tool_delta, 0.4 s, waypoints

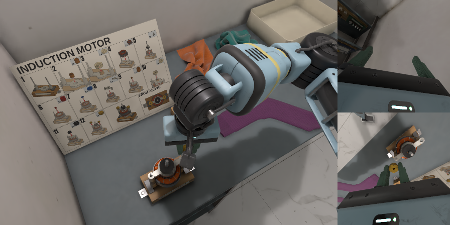R 45 513 226, 0 100 -1, -100 -1 -9, 24. L 169 856 -397, -60 76 25, -33 6 -94, 110. Base. Camera 1507, 0 84 54, 100 0 0

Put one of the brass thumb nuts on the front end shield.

R519578470500500450494 B500500500
